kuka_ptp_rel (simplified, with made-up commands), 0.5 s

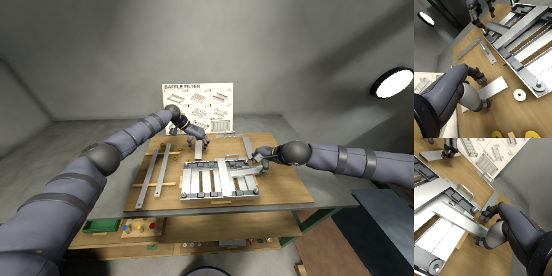R joints 93 62 -108 121 48 -55 65, 512 -229 914, 1 0 -100, 99 16 1, 45, tips 15 17 125, 24 76 126, 6 77 126, -10 40 66, -21 39 60. L joints 76 15 -75 48 105 -71 -65, 645 44 902, 0 0 -100, 0 100 0, 45, tips 15 -17 124, 24 -76 125, 6 -76 125, -9 -41 66, -21 -39 60. Torso joints 683. Base. Camera 135 -1 1404, 76 0 -65, -1 -100 0

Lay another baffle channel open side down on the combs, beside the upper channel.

R: PTP_REL {A1 -1.61, A2 -0.31, A3 -0.25, A4 -0.57, A5 -1.90, A6 0.85, A7 0.90}
R: GRIP(44.5)
L: PTP_REL {A1 0.00, A2 0.02, A3 0.00, A4 0.05, A5 -0.01, A6 0.01, A7 0.02}
L: GRIP(44.4)
